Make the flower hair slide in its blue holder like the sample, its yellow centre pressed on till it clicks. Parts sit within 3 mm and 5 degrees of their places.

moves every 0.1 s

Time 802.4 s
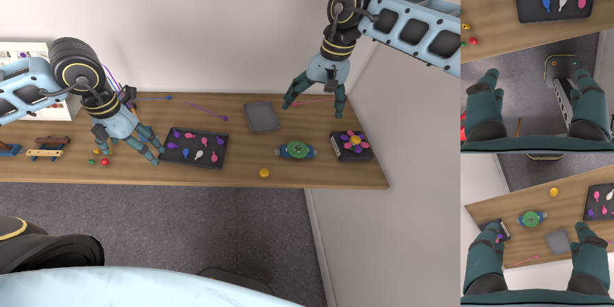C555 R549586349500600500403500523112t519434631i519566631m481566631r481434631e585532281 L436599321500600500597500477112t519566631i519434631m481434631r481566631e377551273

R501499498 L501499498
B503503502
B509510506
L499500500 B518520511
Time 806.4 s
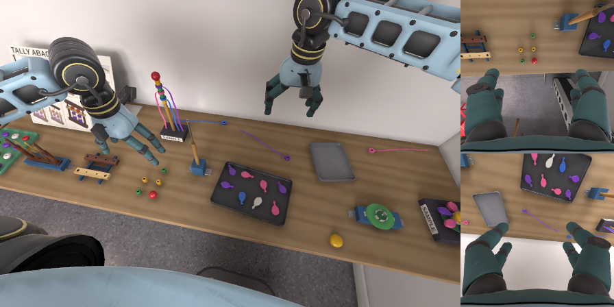C555 R530586345501600507400501504083t519451631i519551631m481551631r481449631e580530282 L436599321500600500597500477112t519566631i519434631m481434631r481566631e377551273

R443536487508479501500t500511492i500489495m500489495r500511495
R451549488507479502500t500516485i500488488m500488488r500512488
R461559490507479502500t500515483i500483482m500483482r500517482
R469565491507478502500t500512486i500486484m500486484r500514484
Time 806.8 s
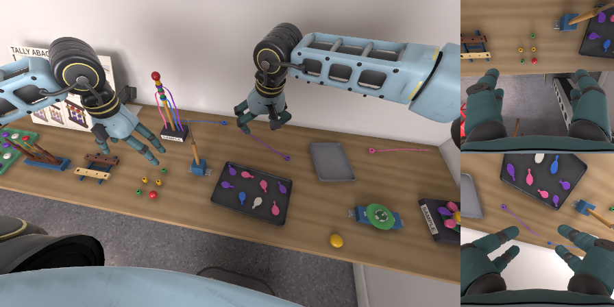C555 R514602342498599514402501480048t519470615i519534619m481534619r481466619e575535285 L436599321500600500597500477112t519566631i519434631m481434631r481566631e377551273

R476569493508478503500t500508491i500489488m500489488r500511488
R482571494508478503500t500503498i500493493m500493493r500507493
R487573495507478504500t500502498i500498497m500498497r500502497
R491573495507479504500i500498498m500498498r500502498
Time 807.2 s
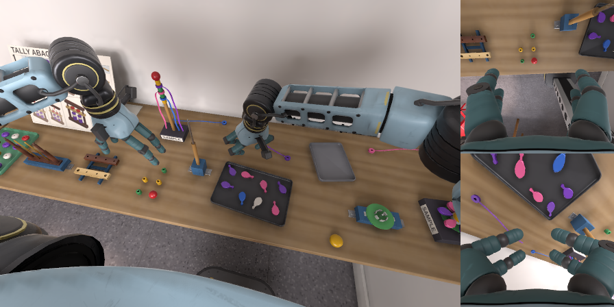C555 R508625341490597521410500457034t519475610i519526610m481526610r481474610e573546287 L436599321500600500597500477112t519566631i519434631m481434631r481566631e377551273

R494569496507480504500t500504497i500495498m500495498r500505498
R497562497506482503500t500501500i500498499m500498499r500502499e497533498
R499547498505486503500
R501533498504491502500i500501500m500501500r500499500
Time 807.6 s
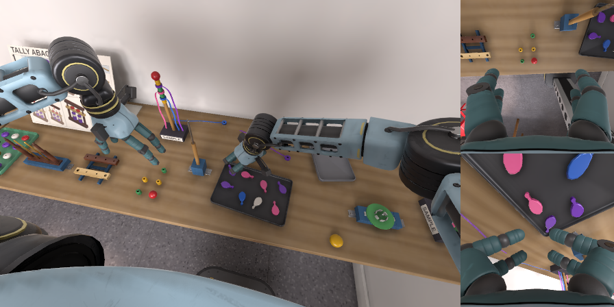C555 R506643340482596524420500441030t519476609i519523609m481523609r481477609e572557287 L436598321500600500597500477112t519566631i519434631m481434631r481566631e377551273

R501520499
R502511499
R501505499
hold
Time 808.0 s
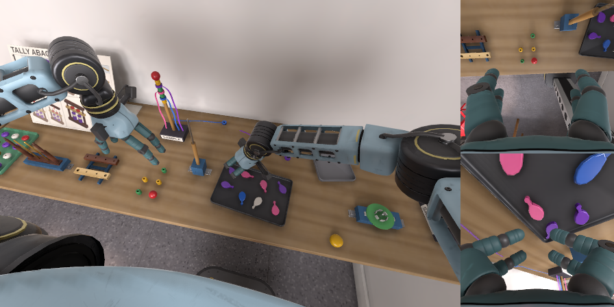C555 R506647340481595525421500439031t519476609i519524609m481524609r481476609e572560287 L436598321500600500597500477112t519566631i519434631m481434631r481566631e377551273

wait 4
R501499498
R502499498
hold
hold
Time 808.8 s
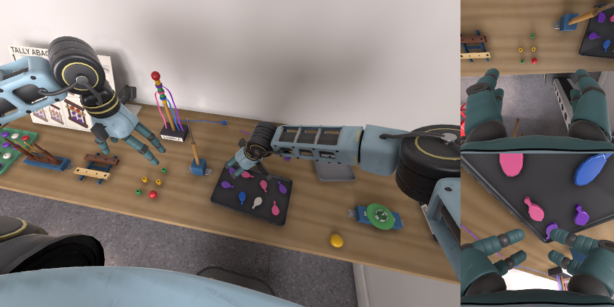C555 R506647340481595525421500439031t519476609i519524609m481524609r481476609e572560287 L436598321500600500597500477112t519566631i519434631m481434631r481566631e377551273

hold
R501503498500499500500
R501508498
R501515499
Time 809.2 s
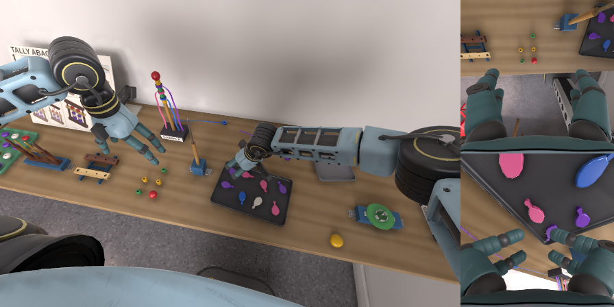C555 R506649340481595524421500438031t519476609i519524609m481524609r481476609e572561286 L436598321500600500597500477112t519566631i519434631m481434631r481566631e377551273

R501519499
R500518499
R500515499
R501513499
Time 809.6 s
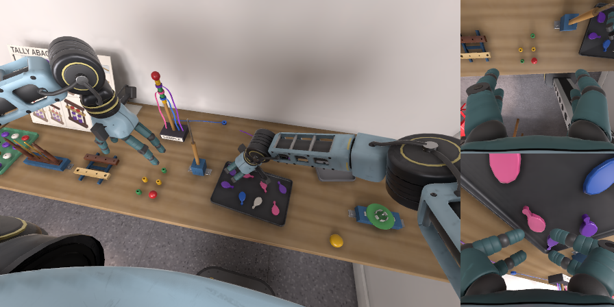C555 R506655340481595524422500438031t519476609i519524609m481524609r481476609e570564286 L436598321500600500597500477112t519566631i519434631m481434631r481566631e377551273

R501513499
R501511499
R500508499
R500505499
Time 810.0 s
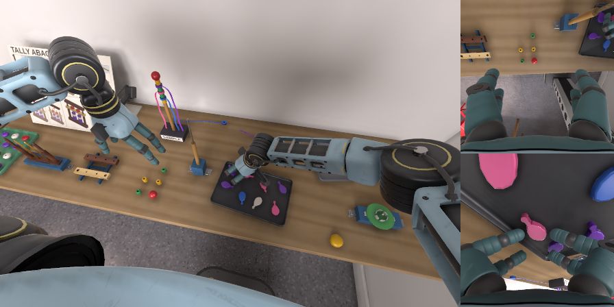C555 R506658340481595524421500438031t519476609i519524609m481524609r481476609e569567286 L436598321500600500597500477112t519566631i519434631m481434631r481566631e377551273

hold
R501502498
hold
Rt500499500
hold
Ri500501501
hold
Rt500505501i500496501m500495500r500505500
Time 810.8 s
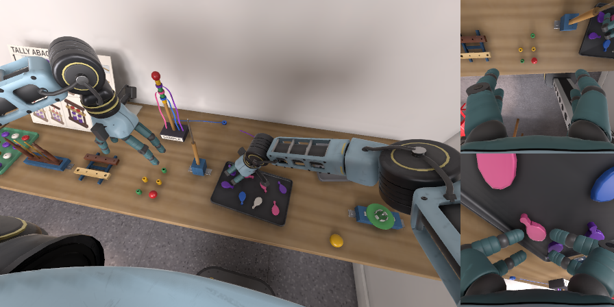C555 R506658340481595524422500438031t519476608i519523608m481524609r481476609e569567286 L436598321500600500597500477112t519566631i519434631m481434631r481566631e377551273

hold
Rm500495500r500505500
Rt500505500i500495500m500496500r500504500
Rt500501500i500499500m500499500r500501500
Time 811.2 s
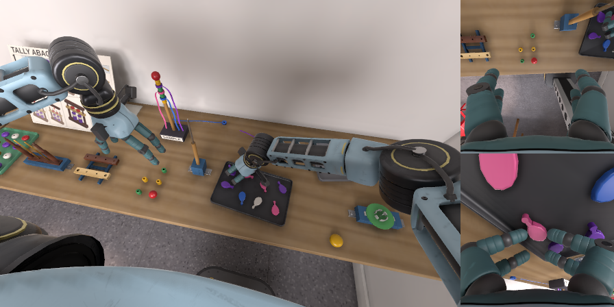C555 R506658340481595524422500438023t519481609i519520609m481518609r481482609e569567286 L436598321500600500597500477112t519566631i519434631m481434631r481566631e377551273

R500502499t500502499i500498499m500498499r500502499
Ri500498499m500498499r500502499
hold
hold
R501495499
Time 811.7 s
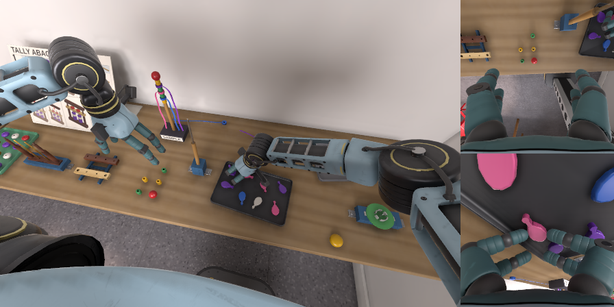C555 R506659340481595524422500438022t519481608i519519608m481516608r481484608e569567286 L436598321500600500597500477112t519566631i519434631m481434631r481566631e377551273

R503488498
R513476494500499501500
R526467488500497500500
R543465482500496500500e547470490
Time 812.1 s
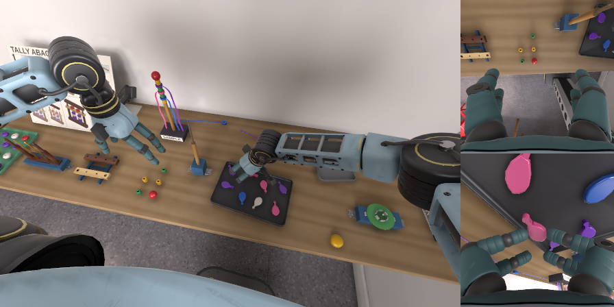C555 R511651338481595524423500437022t519481608i519519608m481516608r481484608e575563285 L436598321500600500597500477112t519566631i519434631m481434631r481566631e377551273

R555469477500496500500e555471482
R562476474500496500500e557475475
R566482472499496500500e556479469
R567486471499495500500e554483463
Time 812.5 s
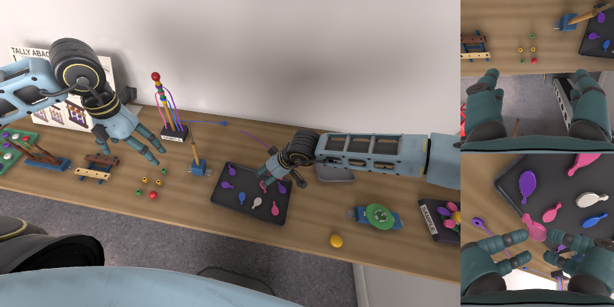C555 R531644331480595524426501433022t519481608i519519608m481516608r481484608e593555279 L436599321500600500597500477112t519566631i519434631m481434631r481566631e377551273

R568489471499495500500e551484459
R568492470499496500500
R568494471500496500500
R568496471500496500500
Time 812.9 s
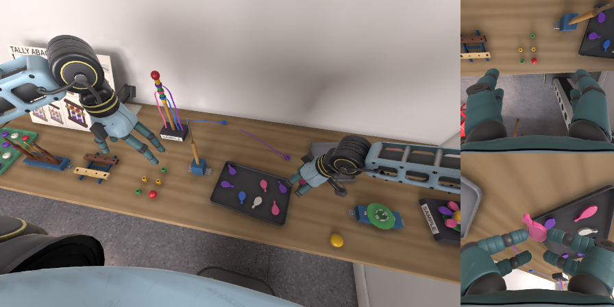C555 R553640322478595523429500430022t519481608i519519608m481516608r481484608e609549264 L436598321500600500597500477112t519566631i519434631m481434631r481566631e377551273

R569498471499495500500
R569500470499495500500
R569501470499496500500
R568503471500496500500
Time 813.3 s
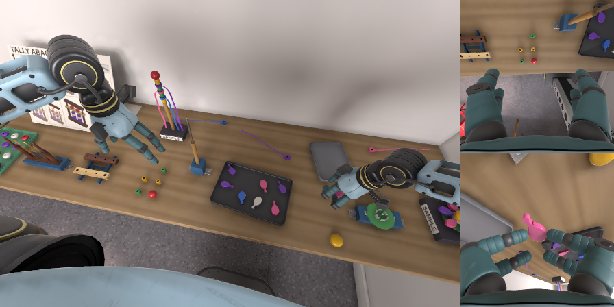C555 R572640315477595521432500427022t519481608i519519608m481516608r481484608e620549246 L436598321500600500597500477112t519566631i519434631m481434631r481566631e377551273

R567505472500496500500
R562509474500496499500
R554511477500496499500
R540512482
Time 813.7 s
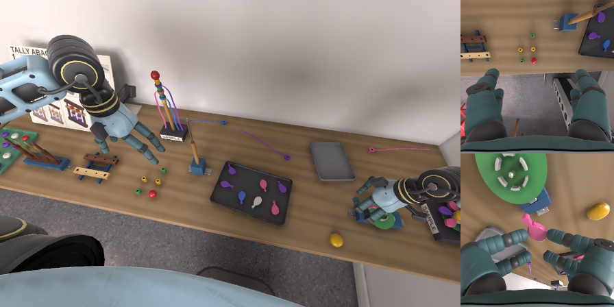C555 R594643306476595520436500423022t519481608i519519608m481516608r481484608e623551232 L436598321500600500597500477112t519566631i519434631m481434631r481566631e377551273

R527511488
R514509493
R506508497
R501506498
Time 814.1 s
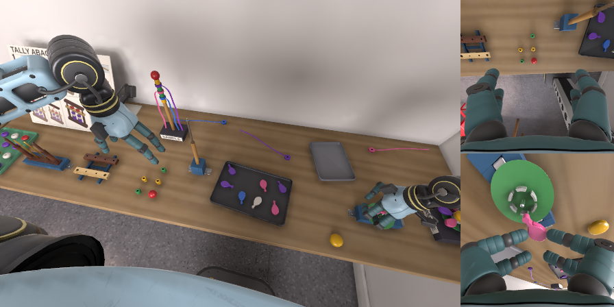C555 R600647304476595520437500423022t519481608i519519608m481516608r481484608e624552229 L436598321500600500597500477112t519566631i519434631m481434631r481566631e377551273

R500505499
R500503499
R500503499
hold
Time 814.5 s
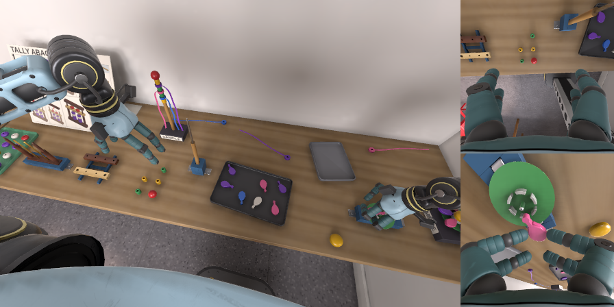C555 R600648304476595520436500423022t519481608i519519608m481516608r481484608e624552230 L436598321500600500597500477112t519566631i519434631m481434631r481566631e377551273

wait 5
R499499500
R498499500
hold
hold
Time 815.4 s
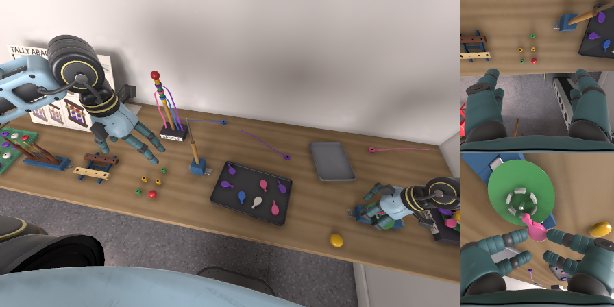C555 R599648304476595520436500423022t519481608i519519608m481516608r481484608e624553230 L436598321500600500597500477112t519566631i519434631m481434631r481566631e377551273

hold
hold
R499501499500498500500
R498502499500497500500
R498503500
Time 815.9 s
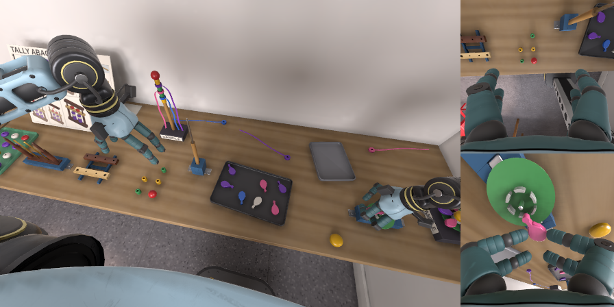C555 R599648304476595519438500422022t519481608i519519608m481516608r481484608e624553231 L436598321500600500597500477112t519566631i519434631m481434631r481566631e377551273

R499503500
hold
R500502499
hold
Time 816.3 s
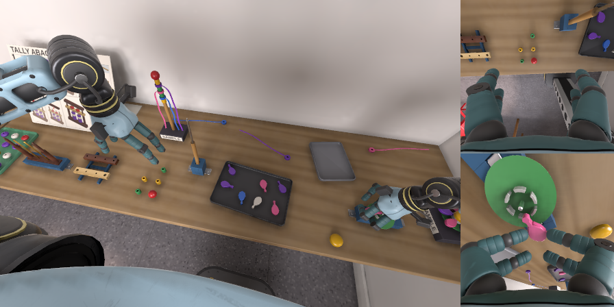C555 R599649304476595519439500421022t519481608i519519608m481516608r481484608e623553231 L436598321500600500597500477112t519566631i519434631m481434631r481566631e377551273

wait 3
R500500499
R501500499
hold
R501501499
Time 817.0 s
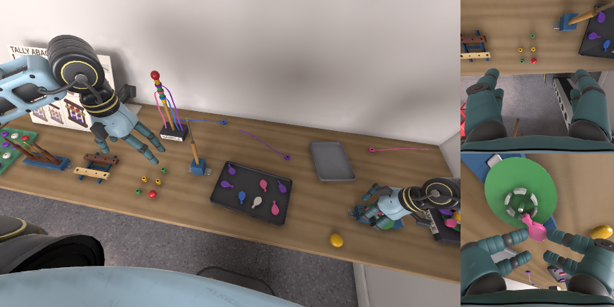C555 R599650304476595519438500421022t519481608i519519608m481516608r481484608e623553232 L436598321500600500597500477112t519566631i519434631m481434631r481566631e377551273

R500502499
R500503499
R499503499
hold
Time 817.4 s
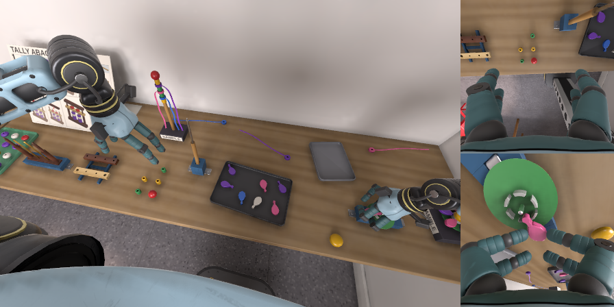C555 R599651304476595519438500421022t519481608i519519608m481516608r481484608e623553232 L436598321500600500597500477112t519566631i519434631m481434631r481566631e377551273

R499501499
hold
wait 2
R500501499
R500503499
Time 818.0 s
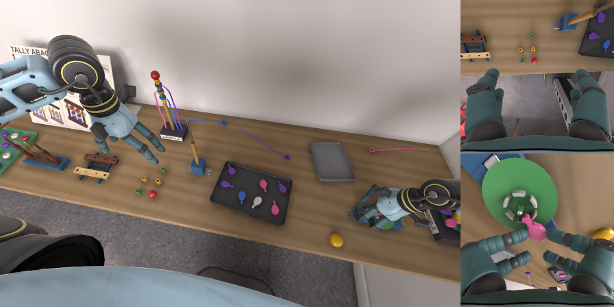C555 R599651304476595519438500421022t519481608i519519608m481516608r481484608e623554232 L436598321500600500597500477112t519566631i519434631m481434631r481566631e377551273

R500504499
R500503500
R500502500
hold
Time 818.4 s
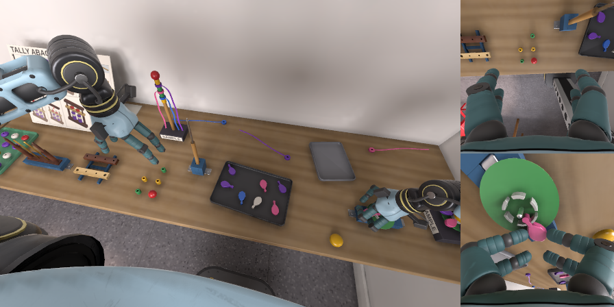C555 R599652304476595519439500421022t519481608i519519608m481516608r481484608e623554233 L436598321500600500597500477112t519566631i519434631m481434631r481566631e377551273

hold
hold
Rt500501500
Rt500501500i500499500
Rt500499500i500501500m500501500r500499500
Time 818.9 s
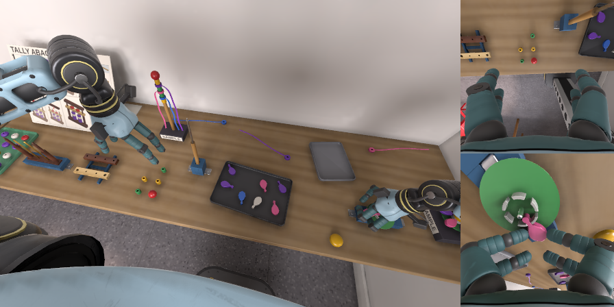C555 R599653304476595519439500421022t519481609i519520609m481516608r481484608e623554233 L436598321500600500597500477112t519566631i519434631m481434631r481566631e377551273

Rt500496500i500503500m500504500r500496500
Rt500495500i500504500m500505500r500495500
Rm500506500r500494500
hold
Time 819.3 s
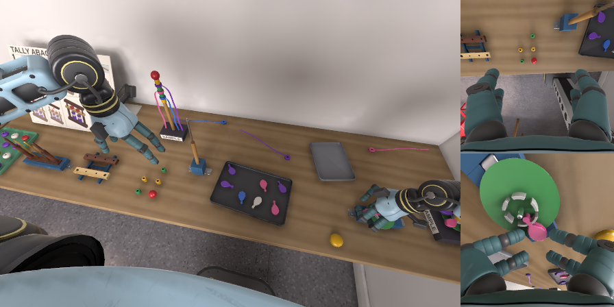C555 R599653304476595519439500421030t519477609i519523609m481521608r481479608e623554233 L436598321500600500597500477112t519566631i519434631m481434631r481566631e377551273

hold
R499499499m500502501r500498501
R499494499
R497487499
R484479503500499500500
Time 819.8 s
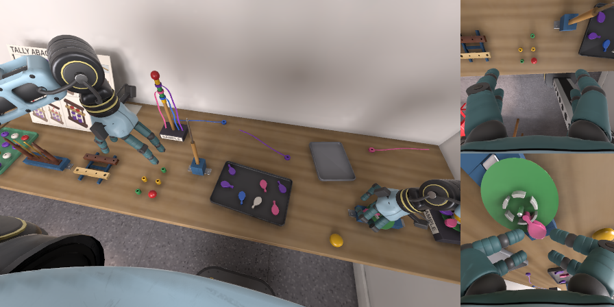C555 R599651304476595519438500421031t519476609i519524609m481524609r481476609e623554232 L436598321500600500597500477112t519566631i519434631m481434631r481566631e377551273

R467475507500497500500
R449476511500496500500e497492518
R437480514500495500500e494492530
R430485515500495500500
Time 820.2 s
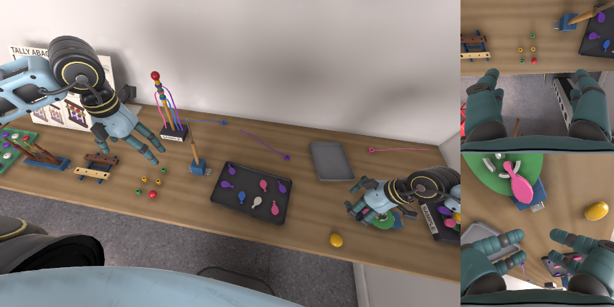C555 R585644307475595518441500419031t519476609i519524609m481524609r481476609e623552236 L436598321500600500597500477112t519566631i519434631m481434631r481566631e377551273

R428490515500494501500
R427492515500494501500
R427494515500494501500
R427496515500494500500e473501552
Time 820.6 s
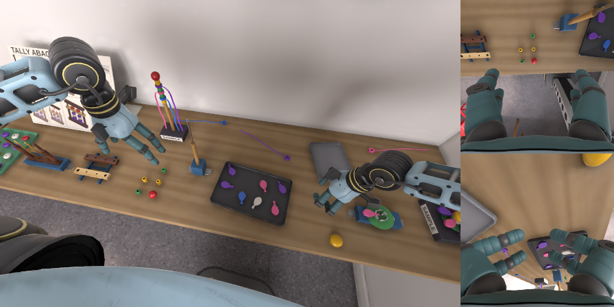C555 R562642312474595516447500415031t519476609i519524609m481524609r481476609e618551251 L436598321500600500597500477112t519566631i519434631m481434631r481566631e377551273

R426497515500495500500e467500554
R426499515501495501500
R427500515501495501500
R427501515501494501500
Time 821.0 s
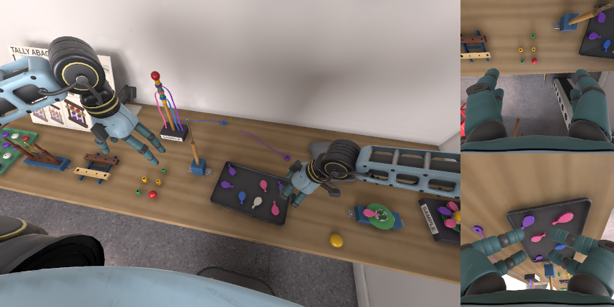C555 R538641317473595515452500412031t519476609i519524609m481524609r481476609e606552268 L436598321500600500597500477112t519566631i519434631m481434631r481566631e377551273

R427503514500494501500
R427504515500494501500e445513539
R427507515500495501500e442514534
R428509515501495500500e439515529
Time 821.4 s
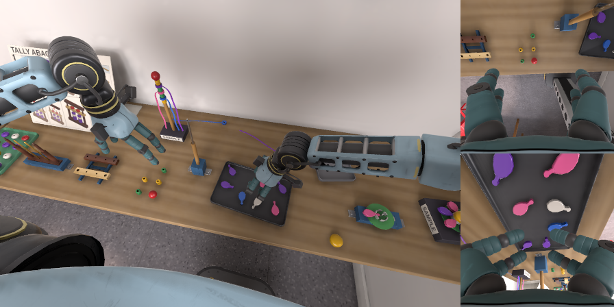C555 R514643322472595512458499409031t519476609i519524609m481524609r481476609e589556281 L436598321500600500597500477112t519566631i519434631m481434631r481566631e377551273

R430512515501495500500e437518523
R436515513501495501500
R445517512501496501500
R460517508501497501500
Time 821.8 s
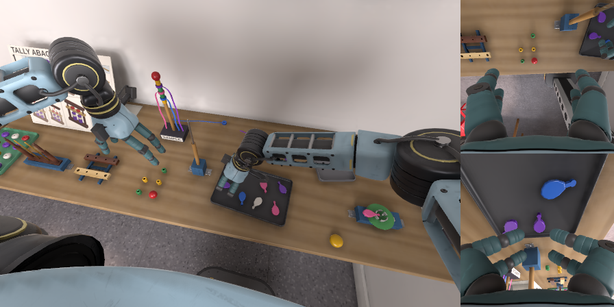C555 R493648326472595510463499407031t519476609i519524609m481524609r481476609e569563287 L436599321500600500597500477112t519566631i519434631m481434631r481566631e377551273

R475515505
R489512502501499500500
R497508501
hold
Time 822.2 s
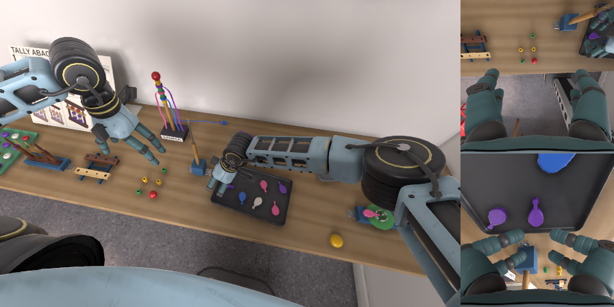C555 R486652328471595510465500406031t519476609i519524609m481524609r481476609e562567287 L436599321500600500597500477112t519566631i519434631m481434631r481566631e377551273

R501502500
hold
hold
hold
hold
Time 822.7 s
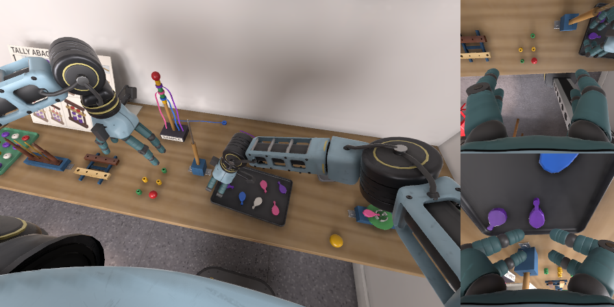C555 R486653328471595511465500406031t519476609i519524609m481524609r481476609e561567287 L436599321500600500597500477112t519566631i519434631m481434631r481566631e377551273

hold
hold
R502499499
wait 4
R501504499
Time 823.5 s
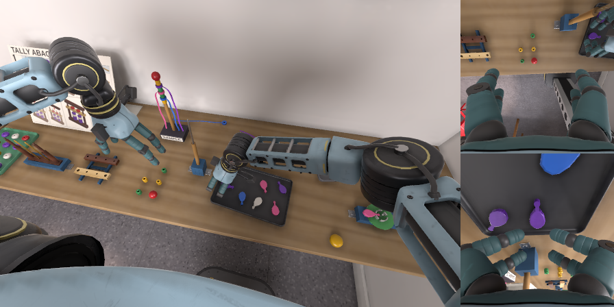C555 R486653328471595511465500406031t519476609i519524609m481524609r481476609e562567287 L436599321500600500597500477112t519566631i519434631m481434631r481566631e377551273

R501509499
R501513499
R501514499
R500512498
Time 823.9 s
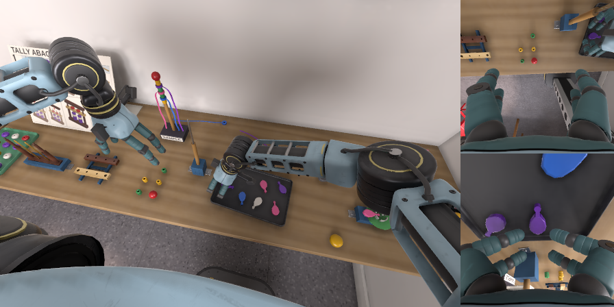C555 R486656328471595511465500406031t519476609i519524609m481524609r481476609e561569286 L436599321500600500597500477112t519566631i519434631m481434631r481566631e377551273

R500509499
R500506498
hold
hold
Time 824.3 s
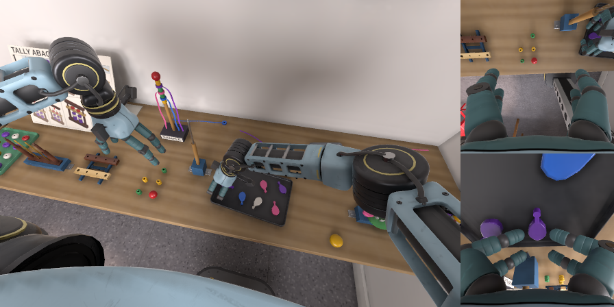C555 R486659328471595511465500406031t519476608i519523608m481524609r481476609e560571286 L436599321500600500597500477112t519566631i519434631m481434631r481566631e377551273

Rt500500501i500501501
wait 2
Rt500505501i500496501m500495500r500505500
hold
Rt500505500i500495500m500495500r500505500
Rt500504500i500495500m500496500r500504500
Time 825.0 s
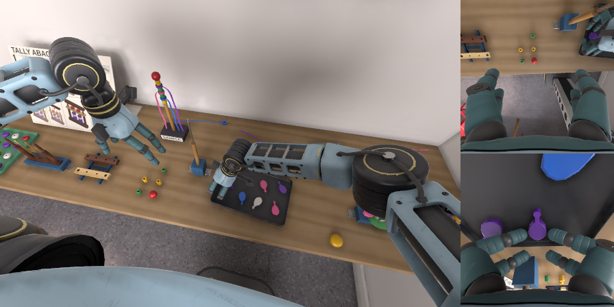C555 R486659328472595511465500406024t519480609i519521609m481520609r481480609e560571286 L436599321500600500597500477112t519566631i519434631m481434631r481566631e377551273

Rt500501499i500498499m500498499r500502499
Rt500502499i500498499m500498499r500502499
Ri500498499m500498499r500502499
R501501499
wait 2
R501494499
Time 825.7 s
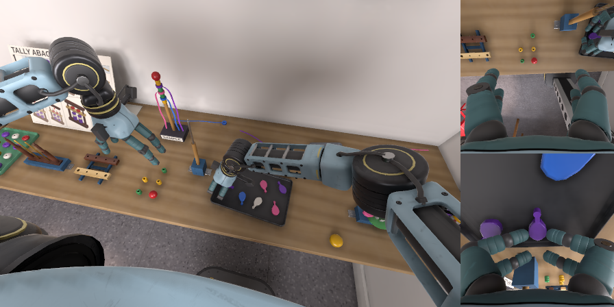C555 R486659328472595511465500406021t519482608i519519608m481516608r481484608e560571286 L436599321500600500597500477112t519566631i519434631m481434631r481566631e377551273

R504487499
R518475497501504501500
R534467494500509501500
R553467492500513500500
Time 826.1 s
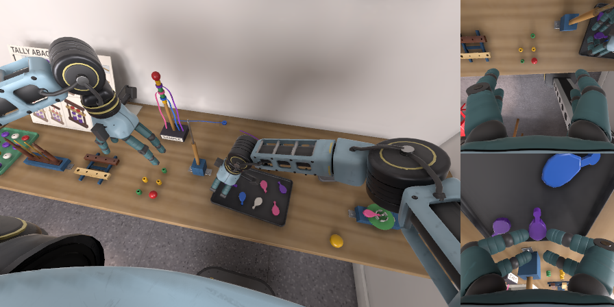C555 R491653328472595512461500408021t519482608i519519608m481516608r481484608e566566286 L436599321500600500597500477112t519566631i519434631m481434631r481566631e377551273

R565471490500514500500
R573478488500515500500e562474482
R576482488499515500500e562476475
R577486487499516500500e558481470
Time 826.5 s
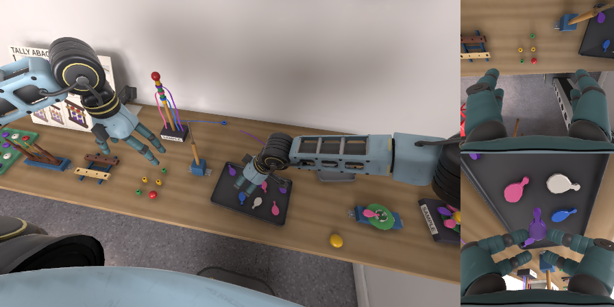C555 R512645325474595517447501415021t519482608i519519608m481516608r481484608e586557282 L436599321500600500597500477112t519566631i519434631m481434631r481566631e377551273

R578489487499516500500e555483465
R578492487499516500500
R579494487499516500500
R579496487499516500500
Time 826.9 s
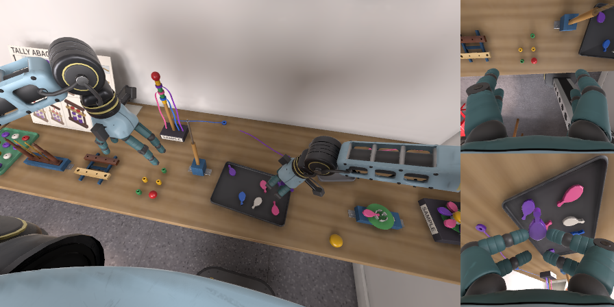C555 R537642322477595521432500426021t519482608i519519608m481516608r481484608e604553270 L436599321500600500597500477112t519566631i519434631m481434631r481566631e377551273

R579497488500515500500e538492453
R579499488500515499500
R579500488500516499500
R578502488499516499500
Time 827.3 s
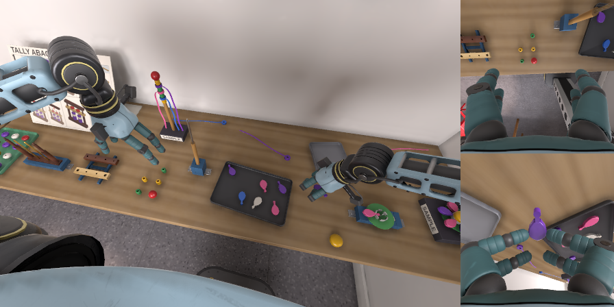C555 R563641319481595525421500439021t519482608i519519608m481516608r481484608e616550254 L436598321500600500597500477112t519566631i519434631m481434631r481566631e377551273

R578503488500516500500
R578505488500516500500e515500459
R577508488500515499500
R571510489500514499500
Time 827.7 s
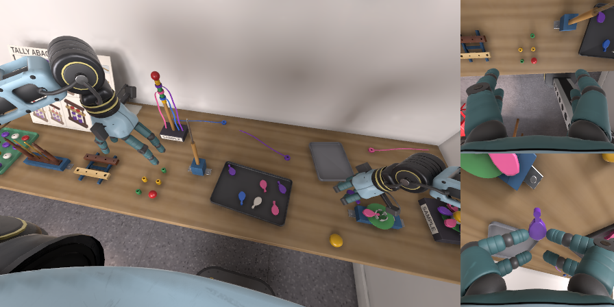C555 R588642316485595528411499454021t519482608i519519608m481516608r481484608e622551240 L436598321500600500597500477112t519566631i519434631m481434631r481566631e377551273

R562513490500513499500
R546513492500510499500
R531512495500507499500
R516510497
